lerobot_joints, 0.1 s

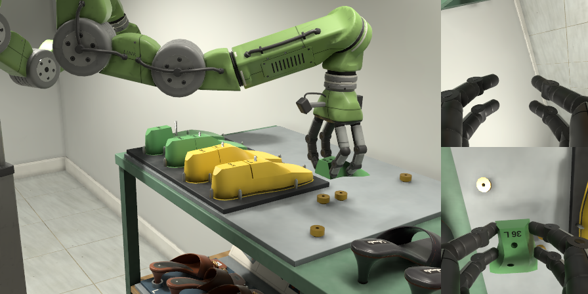R joints 48 -4 68 44 122 143 7, 378 -535 119, -4 1 -100, 36 93 0, 33, tips 19 -26 146, 18 23 145, -18 31 146, -18 -28 146. L joints 8 -5 48 87 139 119 97, 595 269 203, 53 8 -85, -71 58 -39, 39, tips 18 28 146, 18 -27 147, -18 -28 147, -18 28 146. Torso joints 793. Base. Camera -544 -1055 474, 72 63 -29, 66 -75 0
{"right_j1.pos": 47.9, "right_j2.pos": -3.6, "right_j3.pos": 67.6, "right_j4.pos": 44.3, "right_j5.pos": 122.5, "right_j6.pos": 142.9, "right_j7.pos": 6.7, "right_grip.pos": 26, "right_thumb_x.pos": 18.5, "right_thumb_y.pos": -25.9, "right_thumb_z.pos": 145.6, "right_index_x.pos": 18.4, "right_index_y.pos": 23.4, "right_index_z.pos": 145.5, "right_middle_x.pos": -18.4, "right_middle_y.pos": 31.2, "right_middle_z.pos": 146.1, "right_ring_x.pos": -18.4, "right_ring_y.pos": -28.5, "right_ring_z.pos": 146.1, "left_j1.pos": 8.1, "left_j2.pos": -5.4, "left_j3.pos": 47.8, "left_j4.pos": 86.8, "left_j5.pos": 139.5, "left_j6.pos": 119.3, "left_j7.pos": 97.2, "left_grip.pos": 31, "left_thumb_x.pos": 18.3, "left_thumb_y.pos": 28.0, "left_thumb_z.pos": 146.3, "left_index_x.pos": 18.4, "left_index_y.pos": -27.4, "left_index_z.pos": 146.6, "left_middle_x.pos": -18.4, "left_middle_y.pos": -27.5, "left_middle_z.pos": 146.7, "left_ring_x.pos": -18.4, "left_ring_y.pos": 27.9, "left_ring_z.pos": 146.5, "t1.pos": 792.9, "forward.pos": 0.0, "left.pos": 0.0, "turn_left.pos": 0.0}

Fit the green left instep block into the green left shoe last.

{"right_j1.pos": 42.1, "right_j2.pos": -10.0, "right_j3.pos": 74.4, "right_j4.pos": 46.0, "right_j5.pos": 117.9, "right_j6.pos": 149.1, "right_j7.pos": 7.5, "right_grip.pos": 15, "right_thumb_x.pos": 18.2, "right_thumb_y.pos": 6.9, "right_thumb_z.pos": 129.1, "right_index_x.pos": 18.4, "right_index_y.pos": -19.3, "right_index_z.pos": 120.3, "right_middle_x.pos": -18.4, "right_middle_y.pos": -21.2, "right_middle_z.pos": 117.7, "right_ring_x.pos": -18.4, "right_ring_y.pos": 20.5, "right_ring_z.pos": 118.5, "left_j1.pos": 8.0, "left_j2.pos": -5.4, "left_j3.pos": 47.8, "left_j4.pos": 86.8, "left_j5.pos": 139.5, "left_j6.pos": 119.3, "left_j7.pos": 97.2, "left_grip.pos": 32, "left_thumb_x.pos": 18.3, "left_thumb_y.pos": 27.7, "left_thumb_z.pos": 146.5, "left_index_x.pos": 18.4, "left_index_y.pos": -27.8, "left_index_z.pos": 146.6, "left_middle_x.pos": -18.4, "left_middle_y.pos": -27.9, "left_middle_z.pos": 146.7, "left_ring_x.pos": -18.4, "left_ring_y.pos": 28.2, "left_ring_z.pos": 146.5, "t1.pos": 792.9, "forward.pos": 0.0, "left.pos": 0.0, "turn_left.pos": 0.0}
